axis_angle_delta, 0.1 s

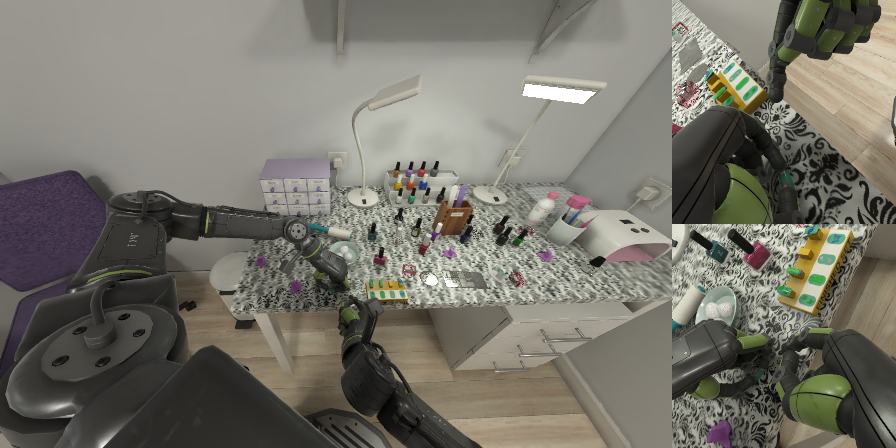R 319 189 811, 19 91 -38, 75 -38 -54, 0, tips 33 78 95, 29 110 121, 5 40 64, -10 37 59, -22 37 55. L 388 237 747, -9 -3 -100, -31 95 0, 8, tips 17 -29 107, 18 -62 108, 6 -43 70, -10 -40 63, -21 -39 57. Base. Head 31 42. Camera 92 46 1332, 63 38 -67, 52 -86 0

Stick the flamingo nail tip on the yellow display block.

right position: 0.0 0.0 0.0; thumb: 0.0 0.0 0.0; index: 0.0 0.0 0.0; middle: 0.0 0.0 0.0; ring: 0.0 0.0 0.0; little: 0.0 0.0 0.0
left position: 0.0 -0.1 0.1; gripper: 0.0; thumb: 0.0 -0.2 -0.1; index: 0.0 0.4 -0.1; middle: 0.0 0.0 -0.2; ring: 0.0 0.0 -0.2; little: 0.0 0.0 -0.2
base: 0.0 0.0 0.0
head: -0.1 0.0
